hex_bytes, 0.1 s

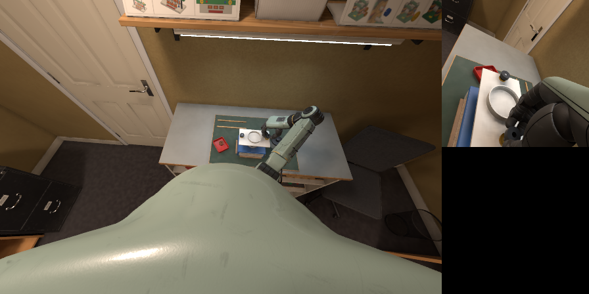R 281 726 468, 0 100 0, -84 0 54, 16, tips 20 38 148, 31 74 149, 8 74 149, -13 52 67. Camera 915, 0 88 47, 100 0 0

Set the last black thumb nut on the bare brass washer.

7FA7FD82B7FB7FB7C3FCF800800800800800800800800800800800800
